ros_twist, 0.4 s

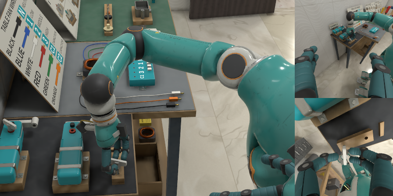R 401 -277 55, -13 12 -98, -68 -73 0, 22, tips 0 -20 129, 12 19 131, -12 19 131. L 330 107 328, 32 -83 -46, -94 -34 -5, 126, tips 0 75 145, 12 -74 147, -12 -74 147. Base. Camera 726 516 907, -37 -71 -60, -89 46 0

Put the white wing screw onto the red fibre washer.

right_twist: {linear: {x: 0.000, y: 0.000, z: -0.001}, angular: {x: 0.00, y: 0.00, z: 0.00}}
right_gripper: {position: 0.011}
right_thumb: {thumb_x: 0.000, thumb_y: 0.015, thumb_z: 0.000}
right_index: {index_x: 0.000, index_y: -0.012, index_z: 0.000}
right_middle: {middle_x: 0.000, middle_y: -0.012, middle_z: 0.000}
left_twist: {linear: {x: 0.000, y: 0.000, z: 0.000}, angular: {x: 0.00, y: 0.00, z: 0.00}}
left_gripper: {position: 0.126}
left_thumb: {thumb_x: 0.000, thumb_y: 0.000, thumb_z: 0.000}
left_index: {index_x: 0.000, index_y: 0.000, index_z: 0.000}
left_middle: {middle_x: 0.000, middle_y: 0.000, middle_z: 0.000}
cmd_vel: {linear: {x: 0.000, y: 0.000}, angular: {z: 0.000}}
